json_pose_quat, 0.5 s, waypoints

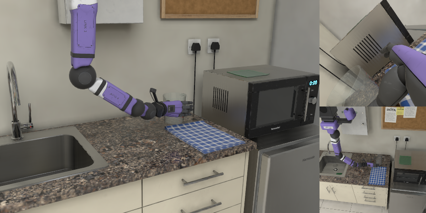R 437 116 1027, 54 83 -16, 84 -55 -1, 93, tips 14 -35 106, 21 128 101, 4 130 105, -12 130 101, -32 123 78. Base. Camera -381 -1162 1451, 48 83 -28, 87 -50 1
{"arm": {"position": [0.437, 0.116, 1.027], "rotation": [0.311, -0.671, -0.359, -0.570], "gripper": 0.093, "thumb": [0.014, -0.035, 0.106], "index": [0.021, 0.128, 0.101], "middle": [0.004, 0.130, 0.105], "ring": [-0.012, 0.130, 0.101], "little": [-0.032, 0.123, 0.078]}, "base": [0.000, 0.000, 0.000]}

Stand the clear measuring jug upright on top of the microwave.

{"arm": {"position": [0.474, 0.171, 1.001], "rotation": [0.310, -0.672, -0.359, -0.569], "thumb": [0.015, -0.036, 0.105], "index": [0.022, 0.128, 0.101], "ring": [-0.012, 0.128, 0.103], "little": [-0.030, 0.121, 0.080]}}
